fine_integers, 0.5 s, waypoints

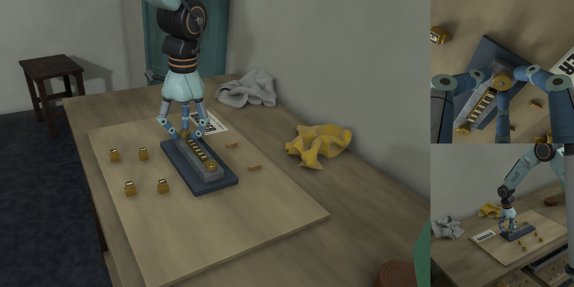R 452 226 63, 2 0 -100, 98 21 1, 36, tips 0 -25 147, 22 13 147, -23 15 147. Base. Camera 298 -417 449, 29 79 -53, 95 -31 5
45249,22618,6303,19594,24372,116,3566,0,-2467,14679,2234,1271,14679,-2274,1477,14720,0,0,0

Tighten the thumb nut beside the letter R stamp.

45214,22719,6928,19066,24808,120,3398,0,-2413,14664,2206,1231,14669,-2204,1262,14648,-11,-4,1
